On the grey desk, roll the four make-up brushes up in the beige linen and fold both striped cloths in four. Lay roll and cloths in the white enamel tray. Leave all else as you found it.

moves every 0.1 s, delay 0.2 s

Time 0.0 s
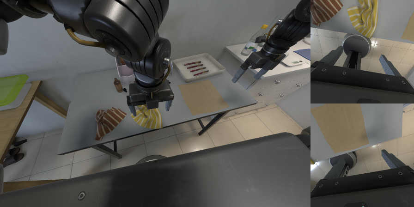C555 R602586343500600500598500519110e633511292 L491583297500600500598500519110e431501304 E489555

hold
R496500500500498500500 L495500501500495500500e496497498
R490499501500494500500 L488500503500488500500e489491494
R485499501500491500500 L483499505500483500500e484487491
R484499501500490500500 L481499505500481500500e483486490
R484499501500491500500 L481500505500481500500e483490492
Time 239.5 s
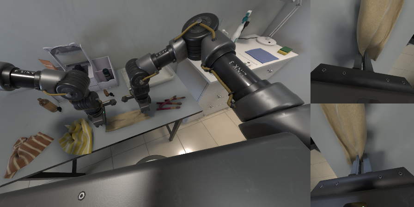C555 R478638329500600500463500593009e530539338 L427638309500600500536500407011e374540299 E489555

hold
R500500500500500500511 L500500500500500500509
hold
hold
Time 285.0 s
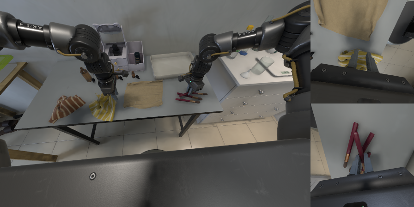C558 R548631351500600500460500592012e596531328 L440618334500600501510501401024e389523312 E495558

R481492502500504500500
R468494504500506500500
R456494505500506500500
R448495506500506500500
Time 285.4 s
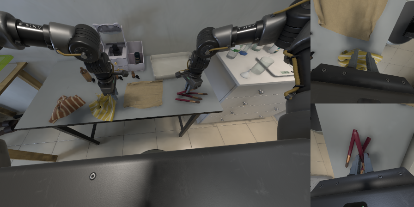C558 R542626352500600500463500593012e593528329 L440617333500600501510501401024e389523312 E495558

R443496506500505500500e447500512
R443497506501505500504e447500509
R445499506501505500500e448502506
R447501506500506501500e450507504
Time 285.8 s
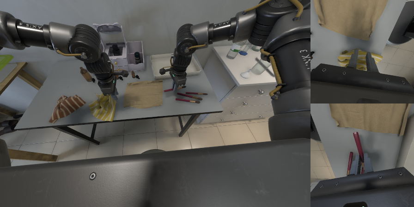C558 R521625354500600500471501596012e575529334 L440618333500600501510501401024e389523312 E495558

R447502506500506501500e449507501
R446505507500505500500
R445508507501505500500
R447510506501506500500
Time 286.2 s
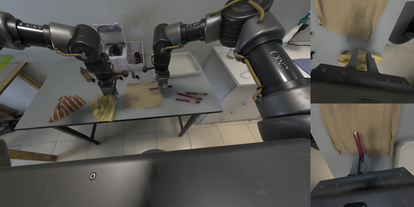C558 R500625356500600500479500598012e554530335 L440617333500600501510501401024e389523312 E495558

R452510506501506501500 L500500500
R463511504500505501500
R474511503500505500500
R485512501
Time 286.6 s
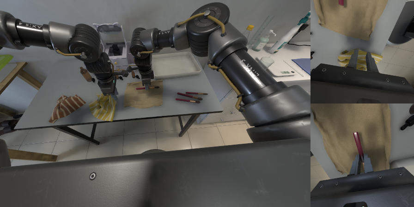C558 R479629359500600500486500599012e532536332 L440617333500600501510501401024e390523312 E495558

R493512501
R497513500
R498513500
R498511500
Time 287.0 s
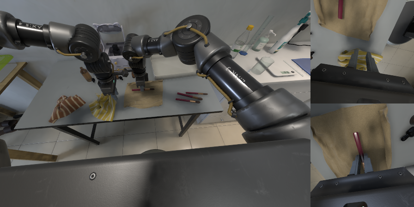C558 R473634359500600500490501599012e522542329 L440617334500600501510501401024e390523312 E495558

R499508500500500500510
R499504499
R500502499500500501507
hold
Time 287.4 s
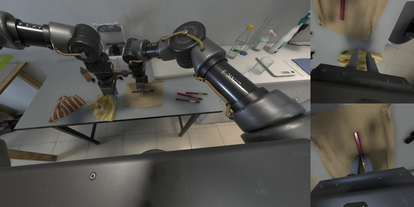C558 R473638359501600500490500600015e521545329 L440617334500600501510501401024e389523312 E495558

hold
R500495500
R501489500
R502481500
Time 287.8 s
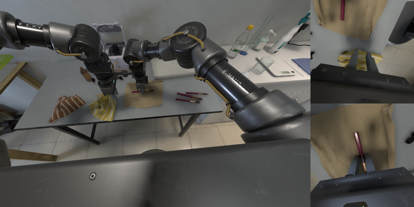C558 R472638359500600500490500600019e521545329 L440617333500600501510501401024e389523312 E495558

R502478500
R502484500
hold
hold
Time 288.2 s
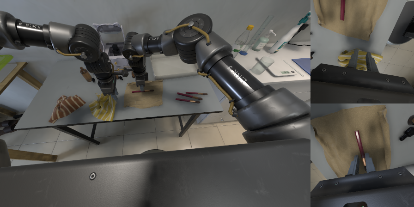C558 R473631359500600500490500600019e523541330 L440617333500600501510501401024e389523312 E495558

hold
R500500500
R503499499
R517494495501502500500e519488506
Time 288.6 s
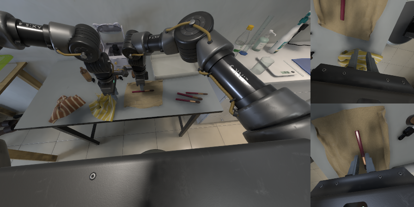C558 R473630359500600500490500600019e523540330 L440617333500600501510501401024e389523312 E495558

R533490492501504500504e541484512
R544488489500505500500e550485513
R546490488499505500500
R544492488499504500500
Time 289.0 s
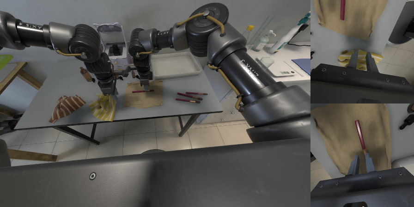C558 R482628357500600501494499600019e532536332 L440618334500600501510501401024e390523312 E495558

R543494488500504500503
R543496488500504500500
R545498488499505500500
R547500488499505500500e546495497
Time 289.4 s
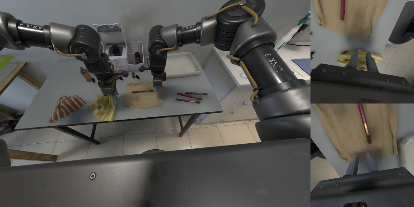C558 R500625352500600501500499600026e552533336 L440618333500600501510501401024e390523312 E495558

R550503487500505499500
R553506485500504499500
R556509485499504500500
R553511486499504500500
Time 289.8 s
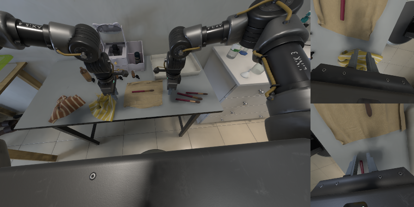C558 R519625347500600501506499600026e571531335 L440617333500600501510501401024e389523312 E495558

R548512487500505500500
R536512490500505500500
R524511493500504500500
R512512497
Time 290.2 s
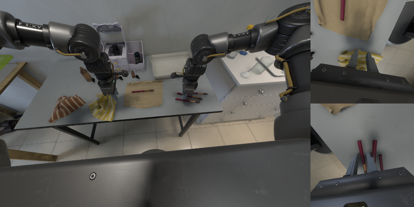C558 R539629342499600501513499599026e591534331 L440617333500600501510501401024e389523312 E495558

R504513499500501499500e500505501
R500513500
R499512500
R499510500
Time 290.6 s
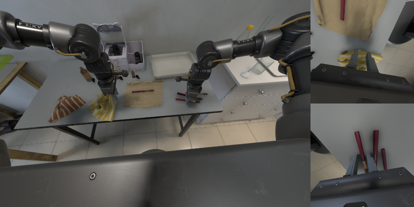C558 R544635341500600500516500599026e597538329 L440617333500600501510501401024e389523312 E495558

R500507500
hold
R500501500
hold
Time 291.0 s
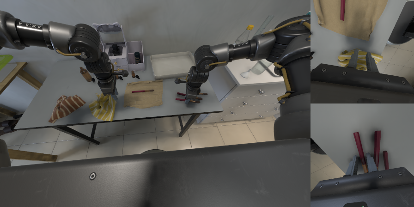C558 R544638341500600500516500599026e596540329 L440617333500600501510501401024e389523312 E495558

R500500500500500500490
hold
hold
hold
R500500500500500500492
